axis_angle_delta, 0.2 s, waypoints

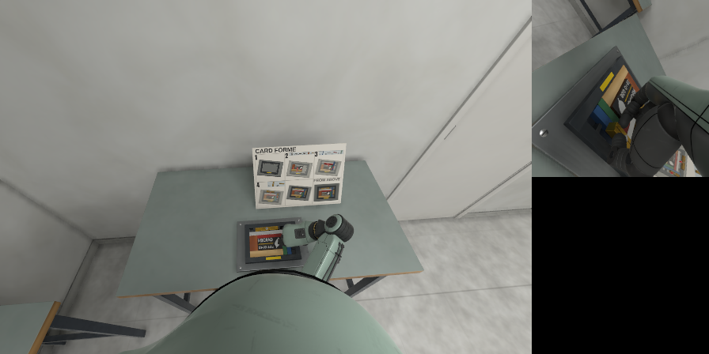R 473 -33 49, 36 7 -93, -24 97 -3, 3, tips 23 39 129, 24 70 130, 8 54 75, -14 52 67. Base. Head 10 50. Camera 106 13 877, 63 11 -77, 17 -99 0

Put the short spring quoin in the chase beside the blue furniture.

position: 0.0 0.0 -0.1; rotation: -0.62 0.72 0.30 0.7; gripper: 0.0; thumb: 0.1 0.7 -0.3; index: 0.1 -0.6 -0.3; middle: 0.0 0.0 0.1; ring: 0.0 0.0 0.0
base: 0.0 0.0 0.0
